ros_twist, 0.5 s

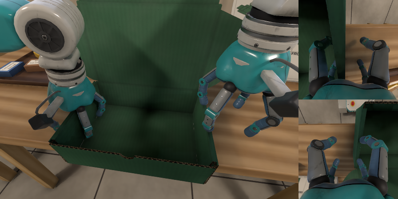R 351 -105 858, 1 0 -100, 72 69 1, 75, tips 0 -44 123, 44 0 123, 0 44 123, -44 0 123. L 363 202 781, 2 17 -99, -71 69 10, 77, tips 0 45 123, 43 0 123, 0 -46 123, -44 0 123. Base. Head 7 42. Camera 158 9 1051, 74 9 -67, 12 -99 0

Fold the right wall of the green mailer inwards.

right_twist: {linear: {x: -0.002, y: -0.007, z: -0.037}, angular: {x: 0.00, y: 0.01, z: -0.01}}
right_gripper: {position: 0.076}
right_thumb: {thumb_x: 0.000, thumb_y: 0.000, thumb_z: 0.000}
right_index: {index_x: 0.000, index_y: 0.000, index_z: 0.000}
right_middle: {middle_x: 0.000, middle_y: 0.000, middle_z: 0.000}
right_ring: {ring_x: 0.000, ring_y: 0.000, ring_z: 0.000}
left_twist: {linear: {x: 0.000, y: 0.000, z: 0.000}, angular: {x: 0.00, y: 0.00, z: 0.00}}
left_gripper: {position: 0.089}
left_thumb: {thumb_x: 0.000, thumb_y: 0.000, thumb_z: 0.000}
left_index: {index_x: 0.003, index_y: 0.000, index_z: 0.000}
left_middle: {middle_x: 0.000, middle_y: 0.003, middle_z: 0.000}
left_ring: {ring_x: 0.000, ring_y: 0.000, ring_z: 0.000}
cmd_vel: {linear: {x: 0.000, y: 0.000}, angular: {z: 0.000}}
head: {pan: 0.00, tilt: 0.00}
